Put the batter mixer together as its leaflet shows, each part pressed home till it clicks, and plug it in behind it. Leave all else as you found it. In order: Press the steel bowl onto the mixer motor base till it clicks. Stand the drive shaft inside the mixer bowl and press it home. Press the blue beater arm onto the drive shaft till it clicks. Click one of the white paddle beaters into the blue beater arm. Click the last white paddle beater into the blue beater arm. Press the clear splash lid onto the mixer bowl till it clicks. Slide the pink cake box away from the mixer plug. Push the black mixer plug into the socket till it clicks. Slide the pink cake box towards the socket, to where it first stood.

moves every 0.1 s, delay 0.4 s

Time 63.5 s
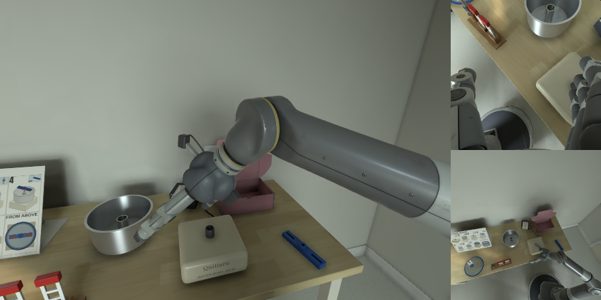C519 R472568347438575524546510588152t500408676i530590678m500590678r470590678e589550277 E510519

hold
R500499500
R500496500e500497500
R500493500e500493500
R500490500e500489500
R500488500e500487500
R500484500e501484500
R500481500e500481500
R500478500e500479500
R500476500e499478500
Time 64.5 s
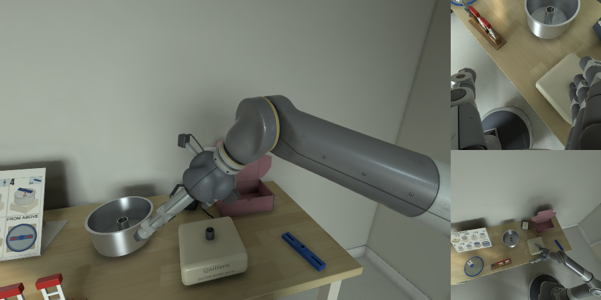C519 R471568347438575524546510588152t500408676i530590678m500590678r470590678e589550277 E510519

R500474500e498478500
R500478500e499479500
R500480500e500480500
R501480500e500480500
R500479500e500480500
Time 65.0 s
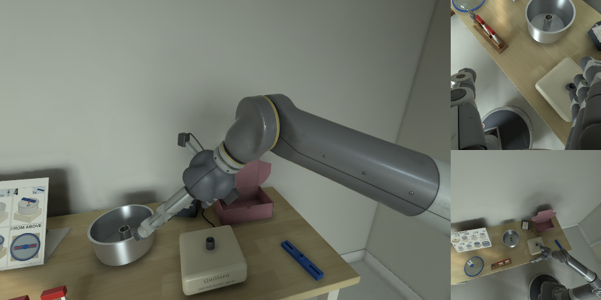C519 R471567347438575524546510588152t500408676i530590678m500590678r470590678e589549277 E510519

R500479500e500480500
R500481500e500480500
R500480500e500480500
R500480500e501480500
R500479500e500479500
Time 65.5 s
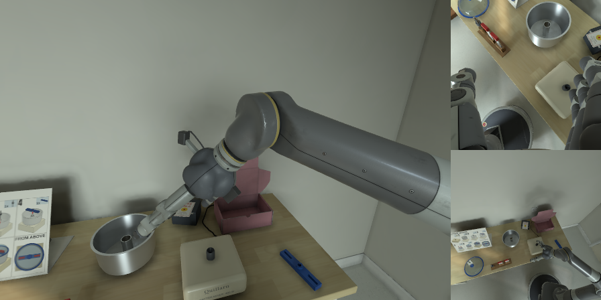C519 R471566347438575524546510588152t500408676i530590678m500590678r470590678e589549277 E510519

R500480500e501479500
R500479500e500479500
R500480500e500480500
R500480499e500480500
R500479500e500480500
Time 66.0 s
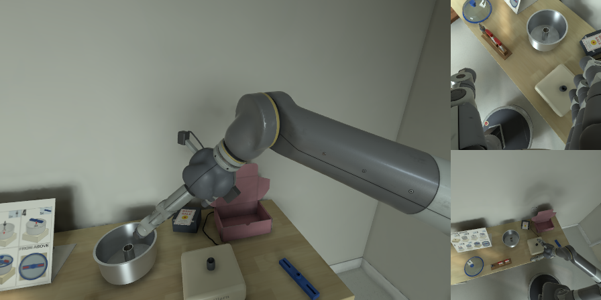C519 R471566347438575524546510588152t500408676i530590678m500590678r470590678e589549277 E510519

R501479500e500480500
R500480500e500480500
R500481500e500480500
R500481500e500480500
R500481500e501480500
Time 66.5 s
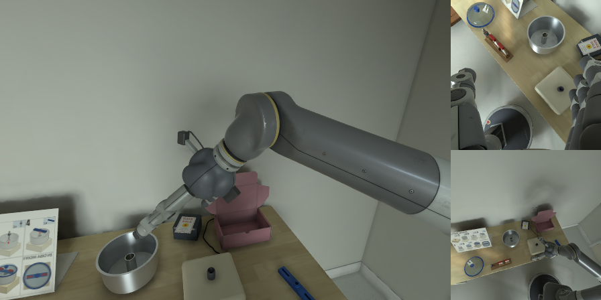C519 R471566347438575524546510588152t500408676i530590678m500590678r470590678e589549277 E510519

R500479500e500479500
R500478500e500479500
R500480500e500480500
R500480500e500480500
R500479500e500480500
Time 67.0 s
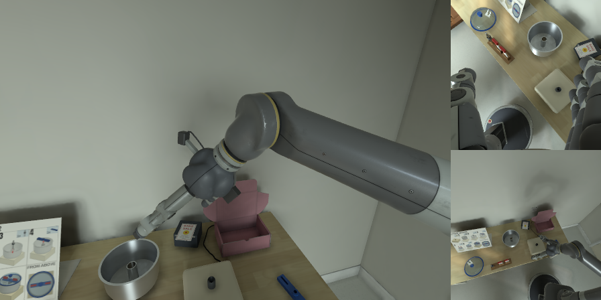C519 R471567347438575524546510588152t500408676i530590678m500590678r470590678e589549277 E510519

R500480500e501480500
R500479500e500479500
R501480500e500479499
R500479500e500480500
R500481499e500481500
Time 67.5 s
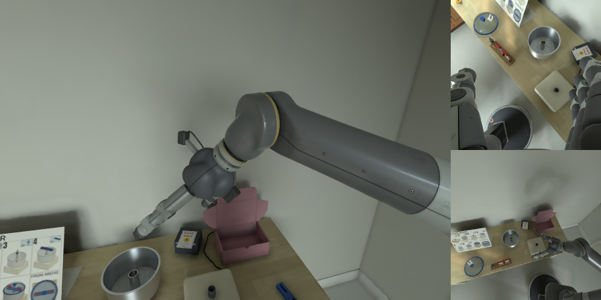C519 R471566347438575524546510588152t500408676i530590678m500590678r470590678e589549277 E510519

R500481500e500481500
R500480500e500480500
R500480500e500480500
R500481500e501480500
R500481500e501480500
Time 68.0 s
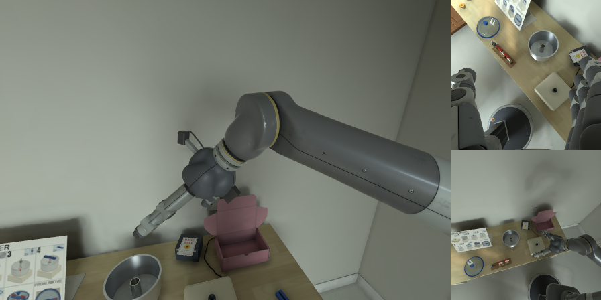C519 R471567347438575524546510588152t500408676i530590678m500590678r470590678e589549277 E510519

R500483500e501480500
R500486500e502482500
R500489500e502487500
R500492500e501492500
R500495500e500496500
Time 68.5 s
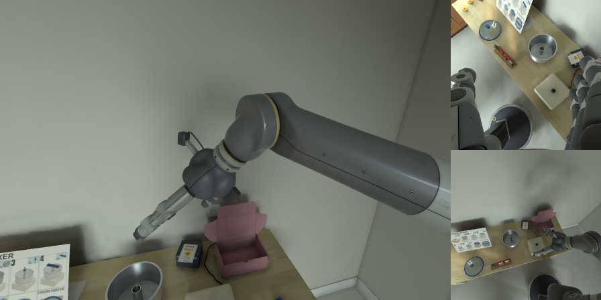C519 R471567347438575524546510588152t500408676i530590678m500590678r470590678e589549277 E510519

hold
hold
E501501
E514512
E542535
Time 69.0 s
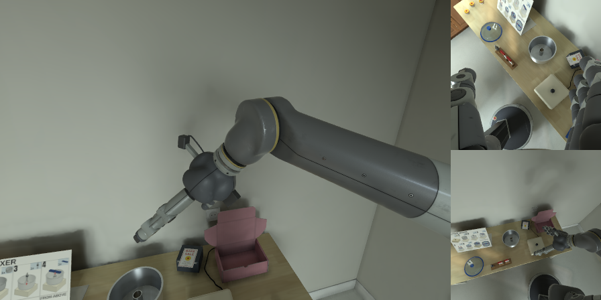C519 R471569347438575524546510588152t500408676i530590678m500590678r470590678e589550277 E510519

E575563
E602586
E612595
E604588
E577565
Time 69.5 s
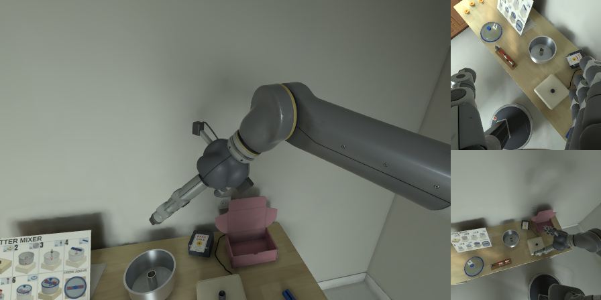C524 R483566350441575530554510583152t500408676i530590678m500590678r470590678e594548268 E516524

hold
hold
hold
hold
hold
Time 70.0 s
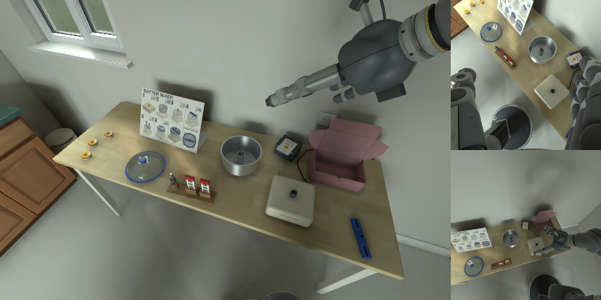C549 R547557345464575555589510545152t500408676i530590678m500590678r470590678e601539218 E546549

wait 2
R495506501499499501500t500507500i500493500m500493500r500493500
R489515502497497501500t500512500i500488500m500488500r500488500
R482524505495495502500i500489500m500489500r500489500
R477532507494495502500t500509499i500490499m500490499r500490499
R481542511493498500500t500507499i500489499m500489499r500489499
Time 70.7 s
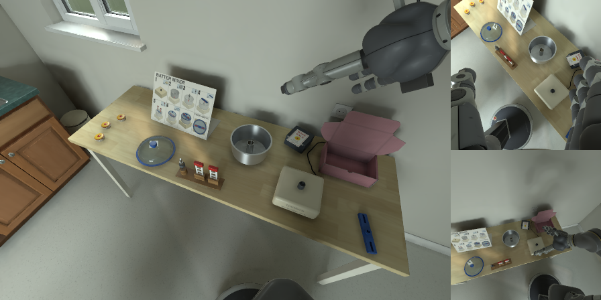C551 R551557343466575557591510541152t500408676i530590678m500590678r470590678e600538215 E548551

R488548514492501498500t500507500i500489500m500489500r500489500
R498550518492505494500t500507500i500488500m500488500r500488500
R505549522492508492500t500507500i500487500m500487500r500487500e476487524
R499545523494507494500t500508500i500488500m500488500r500488500e480492528
R490540524496504498500t500508499i500488500m500488500r500488500e480494529
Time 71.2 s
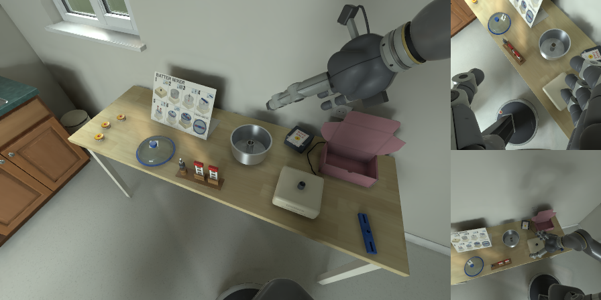C551 R542572347461579547588516545128t500422676i530573678m500573678r470573678e600538223 E548551

R484537524497503500500t500509499i500488500m500488500r500488500e479495530
R481535524498502502500t500510500i500488500m500488500r500488500e486500532
R479535525498502503500t500511500i500488500m500488500r500488500e495507535
R480537527498503503500t500511500i500488500m500488500r500488500e500512539
R480540529499504502500t500511500i500495500m500495500r500495500e500515541
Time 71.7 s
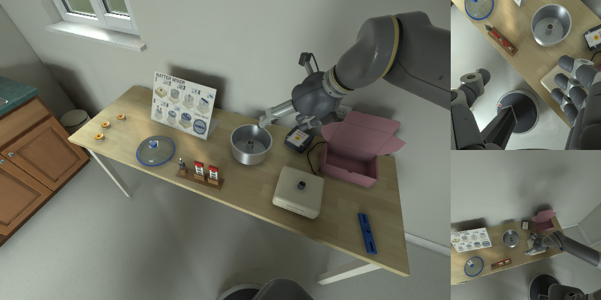C551 R540598358472588538593514535101t500432676i530556678m500556678r470556678e589533238 E548551

R481543530499505501500t500511500i500495500m500495500r500495500e497517541
R484545530499505501500t500512500
R488546531500506500500t500512500
R492547531501507499500t500504500i500497500m500497500r500497500
R495548531502507497500t500516497i500490498m500490498r500490498
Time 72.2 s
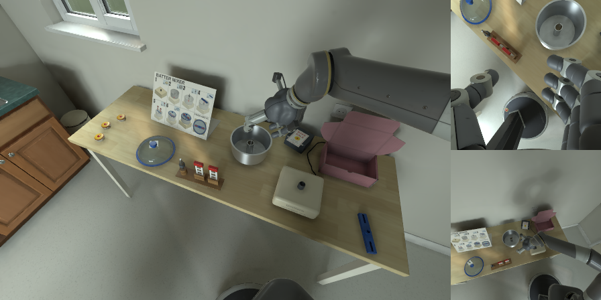C551 R529619372470589535593520530070t500446676i530539678m500539678r470539678e586538259 E548551

R498548531502506496500t500503500i500498500m500498500r500498500e484521535
R502548531502506494500t500515497i500494499m500494499r500494499e483522533
R507548531503506493500t500498501i500505501m500505501r500505501e478521531
R509546532505506491500t500497501e474521528
R511543532506505490500e472521527
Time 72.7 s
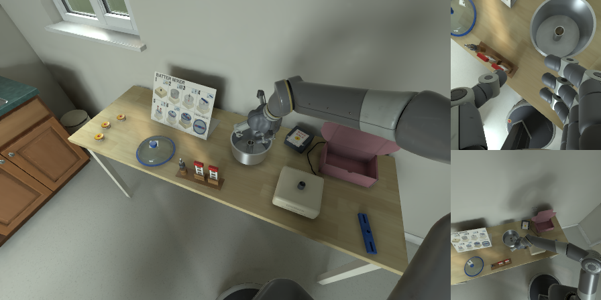C551 R523645389475590536596519519053t500459676i530535678m500535678r470535678e580548281 E548551

R513537530506504490500e471519523
R513531527506503490500e473517519
R510522520505502492500
R507513513504501494500
R504505506
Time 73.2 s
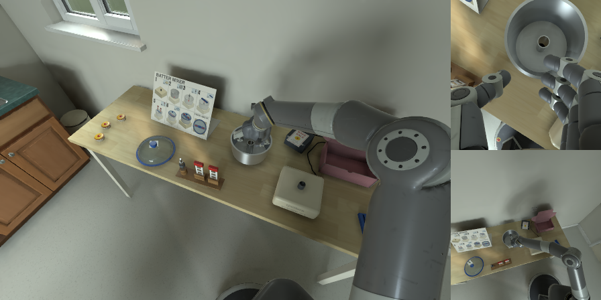C551 R526671406491590542599505510049t500463676i530535678m500535678r470535678e569561298 E548551

R502501502
R501500500
hold
R500502501
R501508504
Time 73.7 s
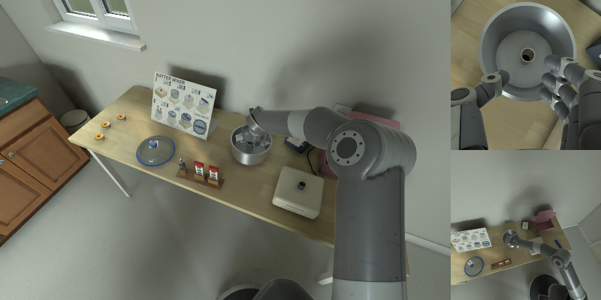C551 R531682416503587548599492508051t500462676i530536678m500536678r470536678e560568305 E548551

R502516508
R503525513
R503531516
R503533516
R502530515
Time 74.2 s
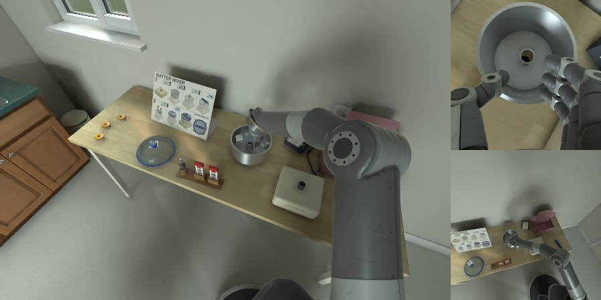C551 R532684417503587549599492507051t500462676i530536678m500536678r470536678e559569306 E548551

R502527514
R502523513
R501519511
R500514508
R500507504
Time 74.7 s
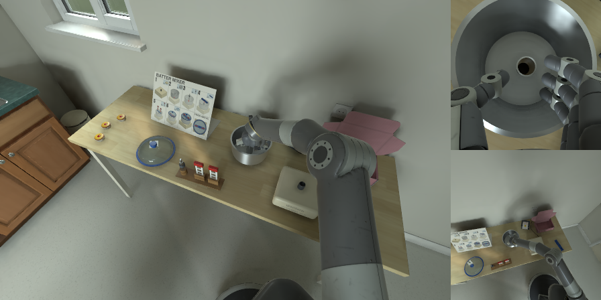C551 R533702426503588548599492508051t500462676i530536678m500536678r470536678e558588315 E548551

hold
hold
hold
Rt500510500m500487500
Rm500480496
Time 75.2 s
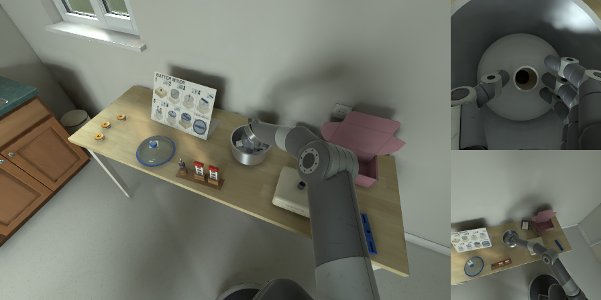C551 R533709430503587549599492507051t500462676i530536678m500536678r470536678e557595317 E548551

Rm500480495
Rm500480493
Rt500507499m500479492
Rt500510498
Rt500514497
Rt500518496
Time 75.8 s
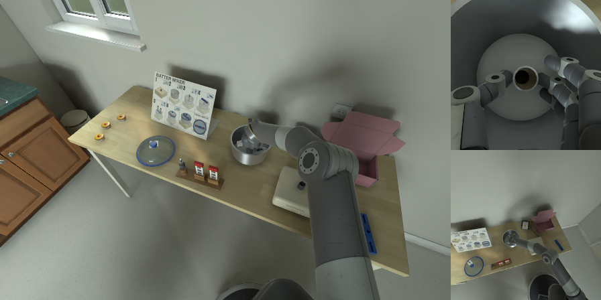C551 R534709430503587549599492507034t500468676i530536678m500525677r470536678e556595317 E548551

Rt500521494
Rt500523493
hold
hold
hold
hold
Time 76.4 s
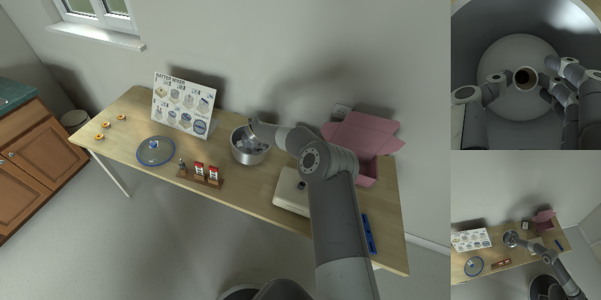C551 R533709430503587549599493507032t500470677i530536678m500525677r470536678e557595317 E548551

hold
R501498500
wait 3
R500489499
R500478499e505487496
R500465500e507481493
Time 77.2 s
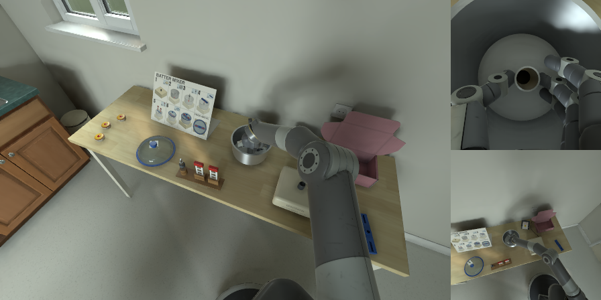C551 R534709430503587549599492507032t500472676i530536678m500527677r470536678e557595317 E548551

R501457499e506477492
R501453498
R502453496
R506454491500501500500
R513458484500503500500
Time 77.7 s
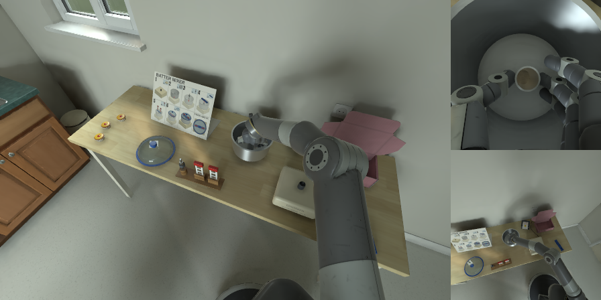C551 R534698430503587549599492507032t500472676i530536678m500527678r470536678e558590315 E548551

R520467474500504500500
R526476466499505500500e516464475
R530487461499506500500
R532494458500506500500
R532499457500506500500
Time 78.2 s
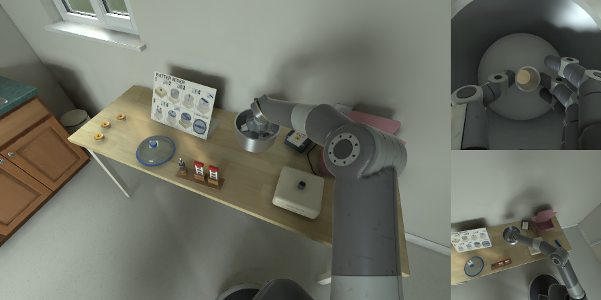C551 R538674425505587549600492505032t500472676i530536678m500527678r470536678e561573307 E548551

R532499457499506500500
R533499457499506500500
R533499457499506500500e505478474
R531499457499506500500e504480475
R532499457499507500500e501481475
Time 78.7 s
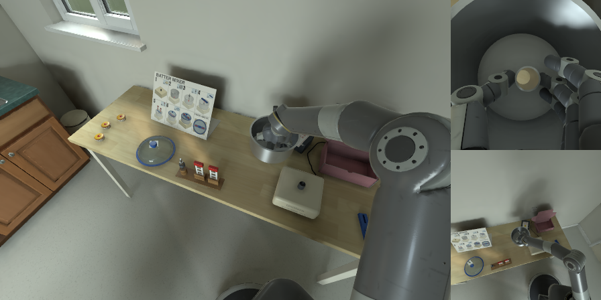C551 R554670403510587549600492494032t500472676i530536678m500528678r470536678e567554293 E548551

R532498458500506500500e500483475
R532499458500506500500
R529503461499506500500
R525508467499505500500
R515513480
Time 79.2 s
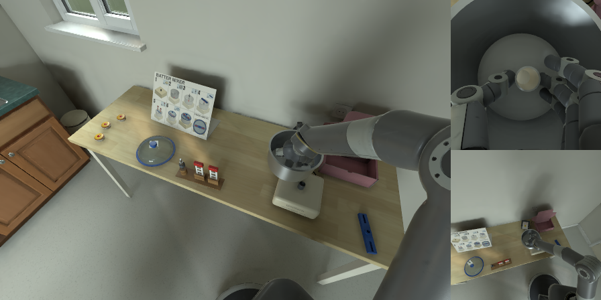C551 R572670379515587547598493482032t500472676i530536678m500528678r470536678e568542278 E548551

R506515491499501499500
R500510497
R499503499
hold
hold
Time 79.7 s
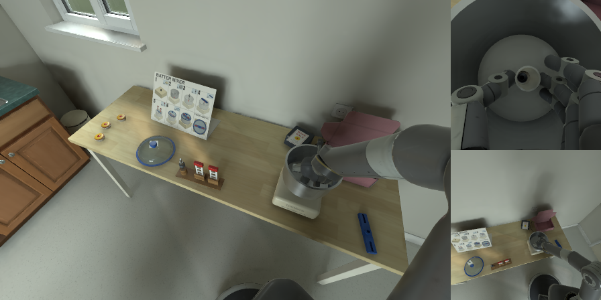C551 R585675363518587545597493475032t500472676i530536678m500528678r470536678e566536270 E548551

hold
hold
R499499500
hold
R499499500
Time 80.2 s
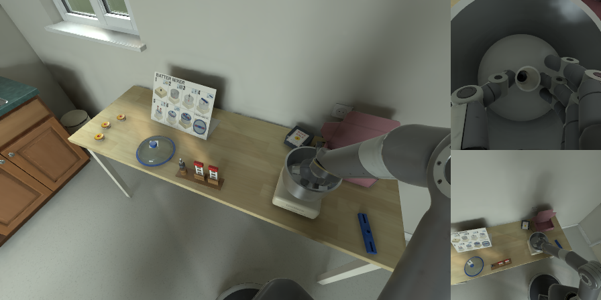C551 R585677363519587545596492474032t500472676i530536678m500528678r470536678e564537273 E548551

hold
hold
hold
R499500499499500500500
R498502499498500499500
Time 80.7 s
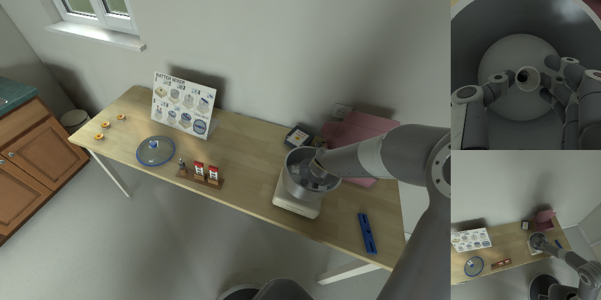C551 R585677363519587545596492474032t500472676i530536678m500528678r470536678e563537273 E548551

R500507499
R499510500
R499509499
R500507499
R500508498
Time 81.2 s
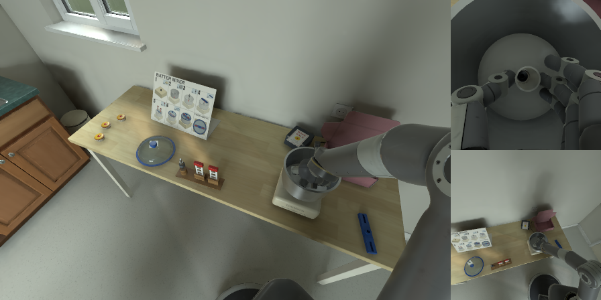C551 R584678363520588543596491475032t500472676i530536678m500528678r470536678e564538273 E548551

R500508498e478505511
R499507499e466506513
R499507500e460509515
R500509500e465511515
R501506500e478509510
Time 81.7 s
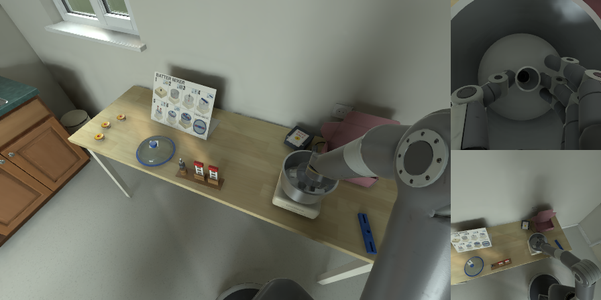C551 R584684363520588543596491475032t500472676i530536678m500528678r470536678e556541280 E548551

hold
hold
R500499499
Rt500499500m500477492
R500500500m500489497
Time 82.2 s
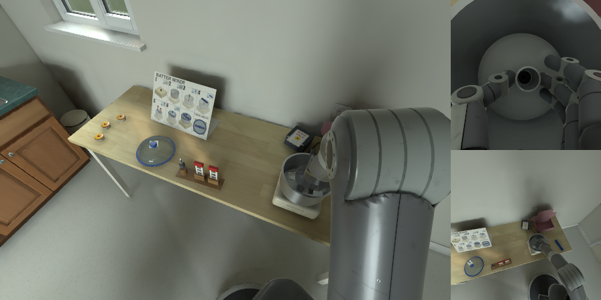C551 R584688363520588543596491475032t500473676i530536678m500528678r470536678e543545285 E548551

Rt500501500m500501500
Rt500501499i500502500m500503500r500502500
Rt500500499i500504500m500504500r500504500
Ri500502500m500502500r500502500
R500500499t500499500i500498500r500498500
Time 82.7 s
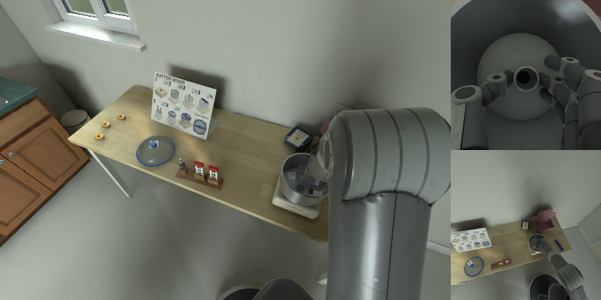C551 R585688363520588543596491474034t500469677i530536678m500526678r470536678e542545286 E548551

Ri500495500r500495500
Rt500497500i500494500m500501500r500494500
R500497499i500496500r500496500
R500492499
R500489499t500497500e534488485
